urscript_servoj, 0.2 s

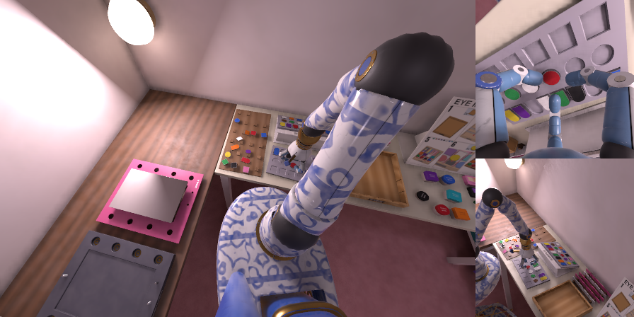R joints 36 24 12 135 -14 23 -23, 345 -133 31, -1 0 -100, 98 19 -1, 35, tips 0 -26 132, 21 12 132, -22 13 132. Torso joints 474. Base. Camera 5 145 720, 49 -4 -87, -9 -100 0
servoj([0.6295, 0.4105, 0.2180, 2.3643, -0.2412, 0.3993, -0.3953])
rq_move(193)
set_thumb([0.000, -0.026, 0.132])
set_index([0.021, 0.012, 0.132])
set_middle([-0.022, 0.013, 0.132])
set_torso([0.474])
set_base([0.000, 0.000, 0.0000])

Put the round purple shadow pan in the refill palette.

servoj([0.5421, 0.4140, 0.2201, 2.3027, -0.1938, 0.5137, -0.2758])
rq_move(189)
set_thumb([0.000, -0.027, 0.132])
set_index([0.022, 0.013, 0.132])
set_middle([-0.023, 0.013, 0.132])
set_base([0.000, 0.000, 0.0005])
